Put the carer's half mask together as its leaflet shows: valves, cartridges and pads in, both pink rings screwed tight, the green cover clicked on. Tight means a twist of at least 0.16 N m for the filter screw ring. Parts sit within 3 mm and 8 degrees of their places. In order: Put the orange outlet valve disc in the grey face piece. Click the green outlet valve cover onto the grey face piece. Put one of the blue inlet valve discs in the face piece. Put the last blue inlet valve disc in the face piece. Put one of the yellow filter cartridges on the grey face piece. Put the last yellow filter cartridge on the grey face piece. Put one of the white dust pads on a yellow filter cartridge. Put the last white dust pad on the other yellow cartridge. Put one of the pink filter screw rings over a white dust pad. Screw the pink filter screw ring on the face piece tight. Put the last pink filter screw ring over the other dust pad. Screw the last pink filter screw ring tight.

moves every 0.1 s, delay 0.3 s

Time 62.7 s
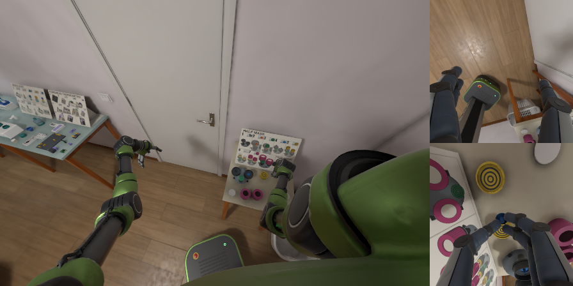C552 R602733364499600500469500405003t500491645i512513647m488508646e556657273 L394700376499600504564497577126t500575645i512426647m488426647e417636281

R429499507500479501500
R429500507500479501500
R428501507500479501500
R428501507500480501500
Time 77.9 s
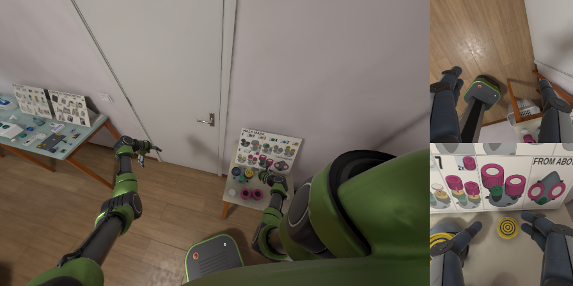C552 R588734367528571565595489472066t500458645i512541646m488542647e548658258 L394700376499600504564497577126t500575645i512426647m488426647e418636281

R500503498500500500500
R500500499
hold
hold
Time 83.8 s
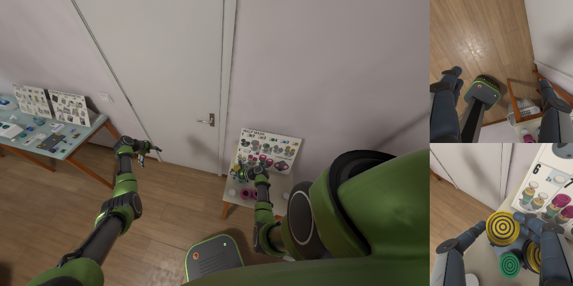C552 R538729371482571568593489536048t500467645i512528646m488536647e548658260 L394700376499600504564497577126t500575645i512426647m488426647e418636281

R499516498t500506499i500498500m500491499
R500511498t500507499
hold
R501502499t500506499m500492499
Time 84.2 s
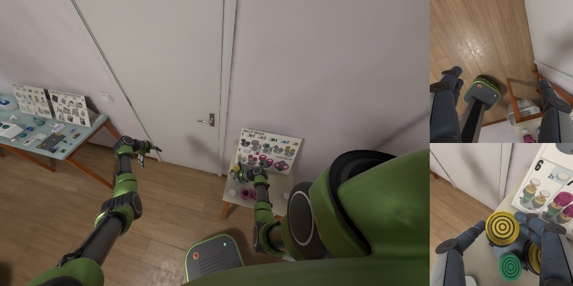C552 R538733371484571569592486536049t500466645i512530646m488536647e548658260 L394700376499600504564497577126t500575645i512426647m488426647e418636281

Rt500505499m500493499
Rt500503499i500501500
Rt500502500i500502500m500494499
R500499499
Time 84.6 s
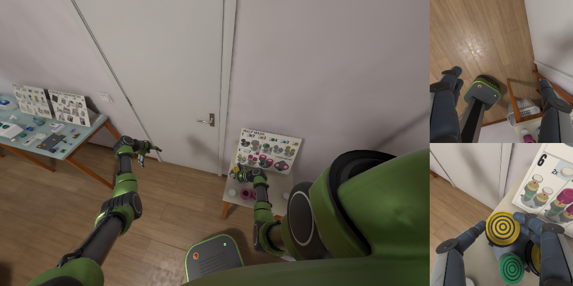C552 R538735371484571569592486536048t500467645i512528646m488536647e548658261 L394700376499600504564497577126t500575645i512426647m488426647e418636281

Rt500504500m500492499
Rt500507499i500499500m500492499
Ri500498500
Rm500492499
Rt500506499
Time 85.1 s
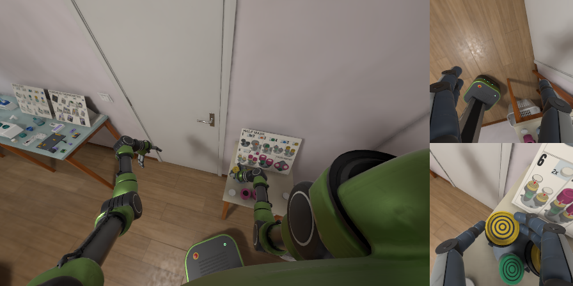C552 R538735371484571569592486535049t500466646i512529646m488536646e548658261 L394701376499600504564497577126t500575645i512426647m488426647e418636281

Rt500504500i500501500m500495500
R500500499t500501500i500501500m500498500
Rt500499500m500501500
Rt500498500i500502500m500502500
R500497499t500496500i500504500m500503500
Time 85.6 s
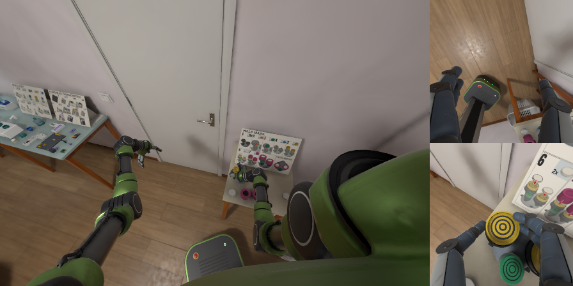C552 R538735371484571569592486536048t500467645i512528646m488536647e548658261 L394700376499600504564497577126t500575645i512426647m488426647e418636281

R500489499t500495500i500505500m500504500
R499480496498499499500t500494500i500510500m500505500
R494476486490497496500m500501500
R489478474481494493500
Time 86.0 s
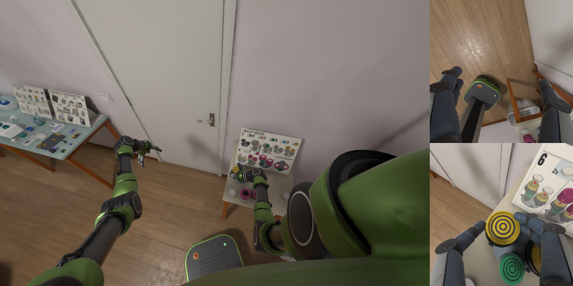C552 R538735371484571569592486535052t500465646i512530646m488538647e548658261 L394700376499600504564497577126t500575645i512426647m488426647e418636281

R486485465474491490500
R485492460470490488500
R484497459468490488500
R484501459468490487500
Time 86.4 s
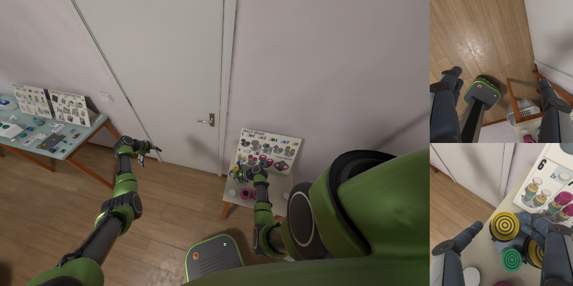C552 R537729368485576563591486539064t500459646i512539646m488541647e547658258 L394700376499600504564497577126t500575645i512426647m488426647e418636281

R484506460468490488500
R485512461470490488500
R487520467475492490500
R491527475481494493500
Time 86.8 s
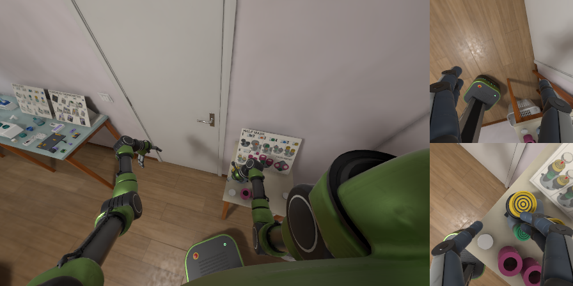C552 R531728355490593534585490552064t500459646i512539646m488541647e548658261 L394701376499600504564497577126t500575645i512426647m488426647e418636281

R494531485488496496500
R498533492
R499528497
R500522498
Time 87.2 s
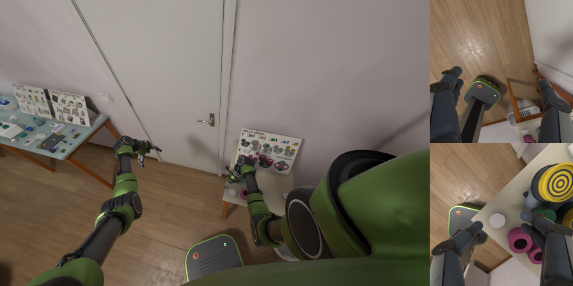C552 R527733344499600506579497562064t500459646i512539646m488541647e547658267 L394700376499600504564497577126t500575645i512426647m488426647e418636281

R500513499
hold
hold
hold
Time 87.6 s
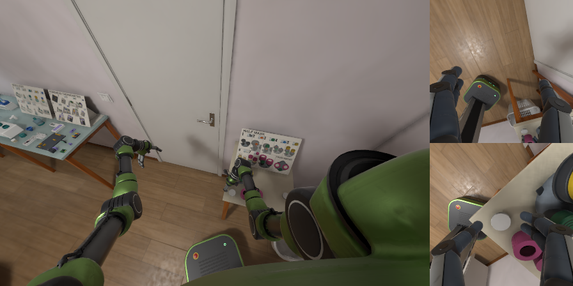C552 R527743342500600500577500563064t500459646i512539646m488541647e546657272 L394701376499600504564497577126t500575645i512426647m488426647e418636280

hold
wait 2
R504507491t500505500i500496501m500495500
R508514484
R510520481t500501500i500499501m500499500
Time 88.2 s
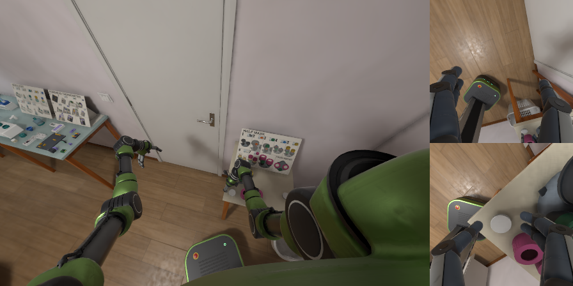C552 R527745342500600500577500563064t500459646i512539646m488541647e546657273 L394701376499600504564497577126t500575645i512426647m488426647e418636281

R509522484t500505499i500496499m500496499
R506520490t500501500i500499500m500498500
R503518494
R501512498
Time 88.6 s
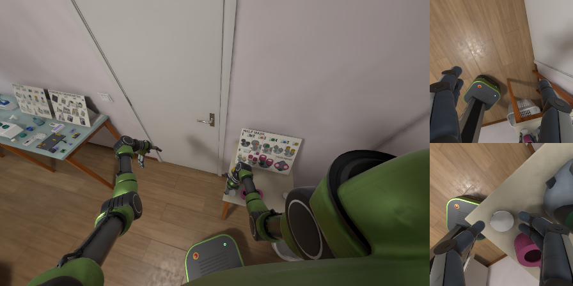C552 R529749338500600500577500563058t500462646i512537647m488537647e547657271 L394700376499600504564497577126t500575645i512426647m488426647e418636281

hold
hold
hold
Rm500501500
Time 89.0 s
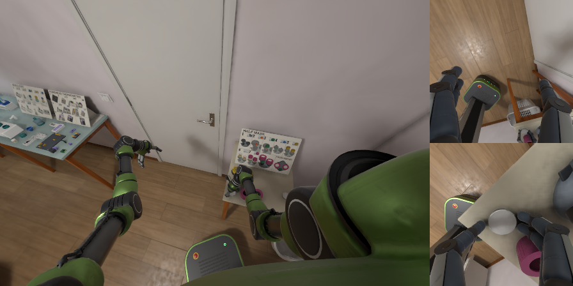C552 R530754337500600500577500563055t500464646i512535647m488535647e547657271 L394701376499600504564497577126t500575645i512426647m488426647e418636281

hold
Rt500504500i500496500m500496500
Rt500505500i500495500m500495500
hold
Rt500505500i500495500m500495500
Rt500505500i500495500m500495500
Rt500505500i500495500m500495500
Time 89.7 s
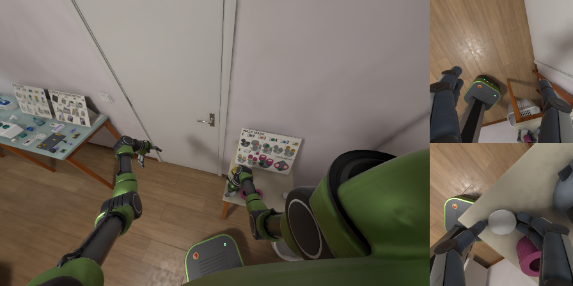C552 R530754337500600500577500563051t500465646i512534647m488533647e547657272 L394701376499600505564497577126t500575645i512426647m488426647e418636281

Rt500505500i500495500m500495500
R501503498t500501500i500495500m500499500
Rt500502500i500499500
Ri500501500
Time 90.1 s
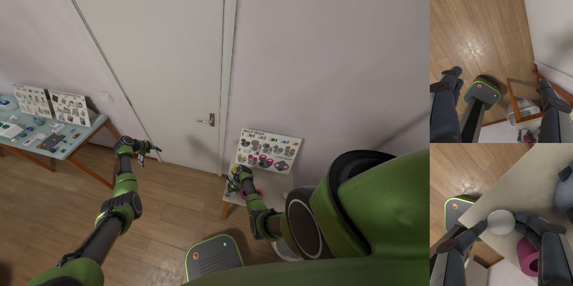C552 R530754337500600500577500563046t500467646i512531647m488529647e547657272 L394701376499600505564497577126t500575645i512426647m488426647e418636281

Rm500499500
hold
R501501498
R501491498
R501479499
R501463503500502500500i500499500
R502453509500504500500
R506451520500510500500
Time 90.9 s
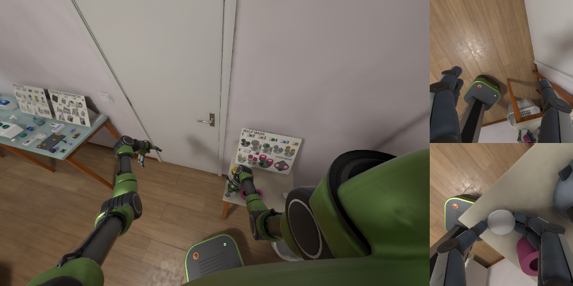C552 R530753337500600500577500563045t500468646i512530647m488529647e547657271 L394701376499600504564497577126t500575645i512426647m488426647e418636281

R509454534500515500500
R512460546500520500500
R514466554500523500500
R515471557500525500500
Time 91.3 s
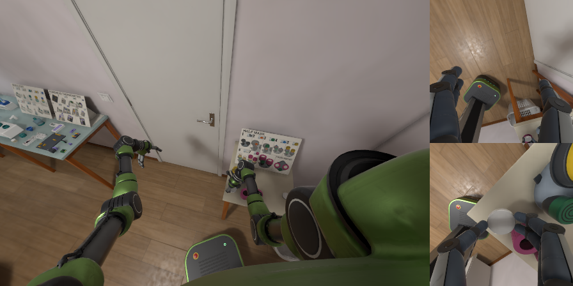C552 R531740340500600500581500559045t500468646i512530647m488530647e547658268 L394700376499600505564497577126t500575645i512426647m488426647e418636281

R515475555500525500500
R513479550501523500500
R512484544501520500500
R508493531501514500500
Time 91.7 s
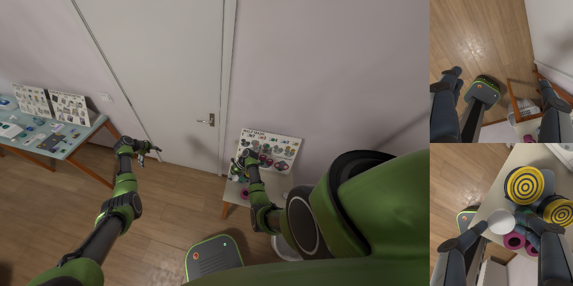C552 R535729357500600500593500537045t500468646i512530647m488530647e548656277 L394701376499600504564497577126t500575645i512426647m488426647e418636280

R505502517
R502505507
hold
hold
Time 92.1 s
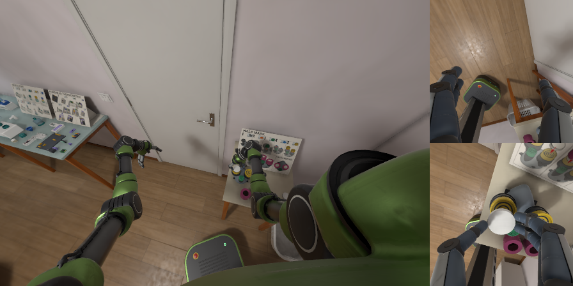C552 R538725370500600500598500518045t500468646i512530647m488530647e549653287 L394700376499600504564497577126t500575645i512426647m488426647e418636280

hold
hold
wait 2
R500505499
R501510498
